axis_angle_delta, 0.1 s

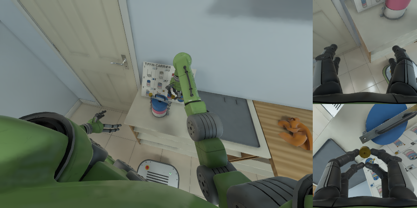R 562 -12 220, 0 -1 -100, 63 78 0, 22, tips 18 -19 147, 18 20 147, -18 7 143, -18 -8 143. L 329 375 133, 69 -24 -68, -44 -89 -13, 126, tips 18 74 147, 18 -74 147, -18 -74 147, -18 74 147. Base. Camera 102 17 768, 55 12 -83, 21 -98 0

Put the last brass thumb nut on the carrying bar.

right position: 0.0 0.1 -0.8; rotation: 0.91 -0.01 0.42 0.7; gripper: 0.7; thumb: 0.0 0.8 -0.3; index: 0.0 -0.9 -0.3; middle: 0.0 0.1 0.0; ring: 0.0 -0.1 0.0
left position: 0.0 0.0 0.0
base: 0.0 0.0 0.0
